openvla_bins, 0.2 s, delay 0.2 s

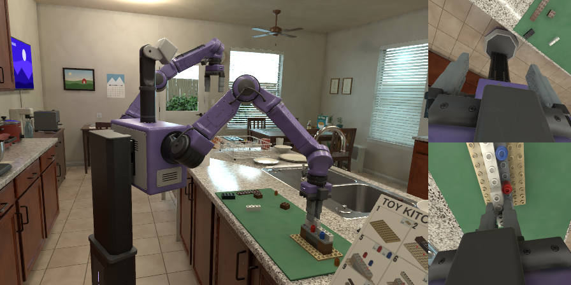R 344 258 1007, -3 98 18, -95 3 -31, 14. L -1 -272 1493, -3 98 18, 66 15 -74, 94. Base. Camera 523, 3 -98 -18

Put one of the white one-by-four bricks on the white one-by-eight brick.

128 128 128 128 128 128 99 128 128 128 128 128 128 255 128 128 128
